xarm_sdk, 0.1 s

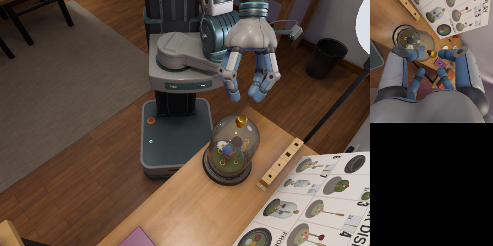R 433 149 298, 60 -6 -80, 49 -76 43, 52, tips 0 -36 158, 35 0 158, 0 35 158, -37 0 158. Base. Camera 790 -22 714, -56 5 -83, 7 100 1
arm.set_servo_cartesian([433.2, 148.7, 298.3, 151.7, -25.3, 45.8])
arm.set_gripper_position(275)
arm.move_thumb(0.0, -35.6, 157.9)
arm.move_index(34.6, 0.0, 157.8)
arm.move_middle(0.0, 35.4, 157.8)
arm.move_ring(-37.2, 0.0, 158.5)
base.move(0.0, 0.0, 0.0)

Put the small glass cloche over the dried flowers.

arm.set_servo_cartesian([416.3, 150.4, 321.4, 151.8, -25.1, 45.5])
arm.set_gripper_position(273)
arm.move_thumb(0.0, -35.3, 157.9)
arm.move_index(34.3, 0.0, 157.7)
arm.move_middle(0.0, 35.0, 157.7)
arm.move_ring(-34.9, 0.0, 158.0)
base.move(0.1, 0.0, 0.0)
